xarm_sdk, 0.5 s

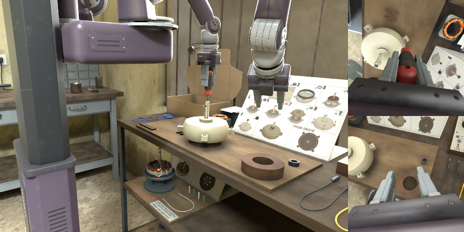R 388 -293 221, 58 28 -76, 45 -89 2, 46. L 493 67 232, 0 0 -100, 100 10 0, 32. Base. Camera -242 -705 352, 57 78 -24, 81 -59 1
right.set_servo_cartesian([387.9, -293.0, 221.0, 178.8, -40.5, 27.5])
right.set_gripper_position(416)
left.set_servo_cartesian([493.4, 67.1, 231.8, 179.8, 0.1, 95.5])
left.set_gripper_position(287)
base.move(0.0, 0.0, 0.0)

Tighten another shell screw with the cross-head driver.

right.set_servo_cartesian([388.2, -293.1, 220.6, 178.8, -40.4, 27.5])
left.set_servo_cartesian([490.7, 65.2, 231.8, 180.0, -0.3, 162.7])
left.set_gripper_position(203)
base.move(0.1, 0.1, 0.0)
